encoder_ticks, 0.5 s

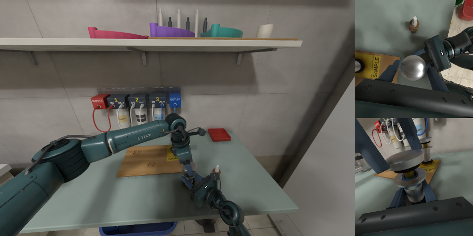R joints -12 -1 -4 115 -131 37 -51, 476 -99 41, 84 51 -18, 52 -86 0, 40. L joints 83 5 -83 77 -93 79 -24, 471 -101 123, 0 -28 -96, -100 8 -2, 73. Torso joints 403. Base. Camera 120 -10 521, 89 -10 -45, -11 -99 0
1910,2031,2008,3357,563,2467,1470,40,2993,2102,1099,2925,994,2945,1778,73,403,0,0,2048

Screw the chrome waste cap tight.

1910,2031,2008,3354,565,2466,1470,30,3054,1974,1037,2796,980,3087,2220,73,403,0,0,2048
